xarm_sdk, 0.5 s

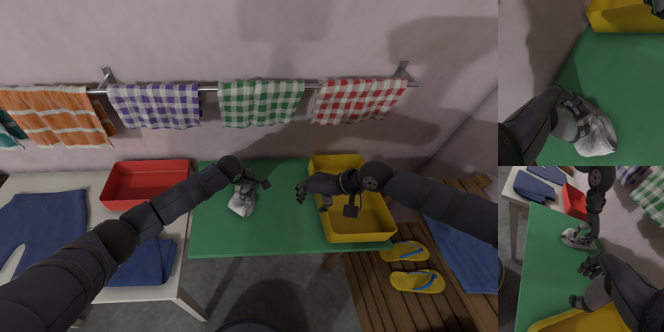R 479 -189 933, -1 0 -100, 54 84 0, 47, tips 15 16 125, 21 78 125, 4 78 125, -12 78 122, -28 81 109. L 565 10 852, -17 8 -98, -89 42 19, 28, tips 15 -26 125, 21 -68 125, 4 -68 125, -12 -69 122, -28 -71 110. Base. Head 0 50. Camera 127 0 1534, 64 0 -77, 0 -100 0
right.set_servo_cartesian([479.3, -189.4, 932.5, -179.9, -0.4, 147.6])
right.set_gripper_position(420)
right.move_thumb(15.1, 15.7, 124.6)
right.move_index(21.0, 78.0, 125.2)
right.move_middle(3.9, 78.2, 125.0)
right.move_ring(-12.3, 78.5, 121.7)
right.move_little(-27.7, 80.6, 109.4)
left.set_servo_cartesian([565.1, 9.7, 851.7, 169.2, -0.1, -115.4])
left.set_gripper_position(245)
left.move_thumb(14.8, -25.5, 124.6)
left.move_index(21.1, -68.0, 125.4)
left.move_middle(4.2, -68.5, 125.4)
left.move_ring(-12.5, -68.6, 121.6)
left.move_little(-27.9, -70.8, 109.6)
base.move(0.0, 0.0, 0.0)
head.move(0.0, 50.1)

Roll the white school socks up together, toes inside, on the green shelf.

right.set_servo_cartesian([479.2, -189.4, 932.5, -179.9, -0.4, 147.6])
right.move_thumb(15.0, 16.1, 124.6)
right.move_index(21.0, 78.2, 125.2)
right.move_middle(4.0, 78.9, 124.9)
right.move_ring(-12.3, 79.4, 121.7)
right.move_little(-27.7, 80.5, 109.4)
left.set_servo_cartesian([569.4, 8.2, 861.1, 180.5, -0.3, -115.5])
left.set_gripper_position(332)
left.move_thumb(14.8, -20.8, 124.6)
left.move_index(21.1, -73.0, 125.5)
left.move_middle(4.2, -73.2, 125.5)
left.move_ring(-12.5, -73.6, 121.6)
left.move_little(-27.9, -75.6, 109.6)
base.move(-0.1, 0.0, 0.0)
head.move(0.1, 50.1)
